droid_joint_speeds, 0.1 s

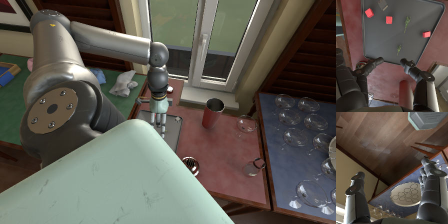R joints -11 123 0 102 -70 29 20, 424 -540 1083, 0 0 -100, 0 100 0, 126, tips 0 -75 145, 23 74 147, 0 74 147, -23 74 147. L joints 103 87 -121 128 -75 -6 -4, 318 397 883, -6 -6 -100, 69 72 -8, 38, tips 0 28 145, 23 -102 129, 0 -27 147, -23 -100 132. Torso joints 761. Base. Head 52 53. Camera 99 58 1479, 37 47 -80, 79 -62 0

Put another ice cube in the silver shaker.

[-0.01, 0.00, 0.00, -0.01, 0.00, 0.00, 0.00, 0.00, 0.000, 0.000, 0.000, 0.000, 0.000, 0.000, 0.000, 0.000, 0.000, 0.000, 0.000, 0.000, -0.31, 0.77, -0.12, 0.04, 0.31, -0.29, 0.31, 0.70, 0.000, 0.000, 0.000, 0.000, 0.000, 0.000, 0.000, 0.000, 0.000, 0.000, 0.000, 0.000, 0.000, 0.000, 0.000, 0.00, 0.00, 0.00]
